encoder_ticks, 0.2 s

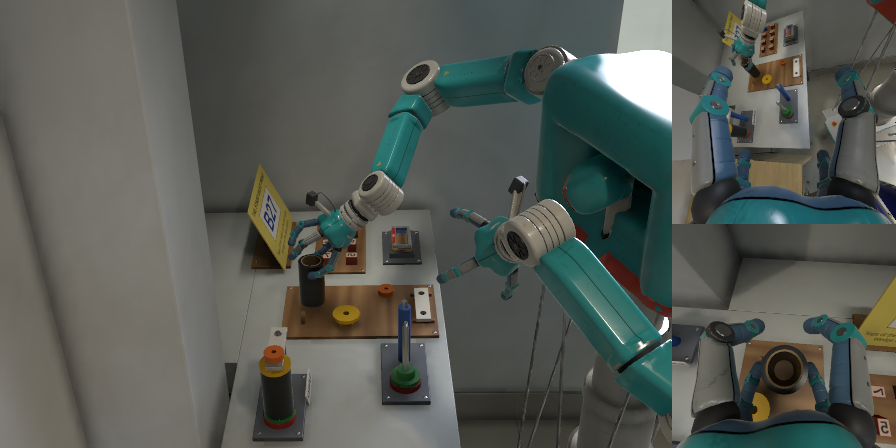R joints 37 67 -66 108 8 -59 -131, 518 -402 136, 74 -21 -64, -63 -55 -55, 67, tips 0 -36 123, 36 0 123, 0 44 124, -43 0 124. L joints 51 45 -33 123 -84 70 -88, 359 52 376, -5 -78 -63, -95 -16 27, 126, tips 0 73 123, 73 0 123, 0 -73 123, -73 0 123. Torso joints 516. Base. Camera 903 1018 1091, -26 -82 -51, -94 33 -4
2466,2815,1297,3281,2142,1380,559,67,0,-36,123,36,0,123,0,44,124,-43,0,124,2624,2564,1671,3447,1088,2847,1046,126,0,73,123,73,0,123,0,-73,123,-73,0,123,516,0,0,2048

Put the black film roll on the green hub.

2497,2794,1301,3368,2165,1262,557,52,0,-36,123,37,0,123,0,29,122,-28,0,122,2624,2564,1671,3447,1088,2847,1045,126,0,73,123,73,0,123,0,-73,123,-73,0,123,516,0,0,2048
